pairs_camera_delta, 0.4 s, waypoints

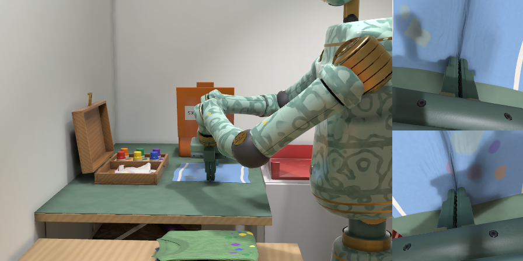R 64 105 1823, 3 93 37, -99 -1 11, 2. L 44 136 1617, 3 88 47, 99 3 -11, 2. Base. Camera 399, 0 -99 -15

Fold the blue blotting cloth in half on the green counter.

R: position x=-3 y=+3 z=+1 rotation rx=+0.0 ry=+0.1 rz=-0.1 grip=+1 | L: position x=-4 y=+3 z=+0 rotation rx=-0.4 ry=-0.3 rz=+0.1 grip=+1 | base forward=+0 left=+0 turn_left=+0.0
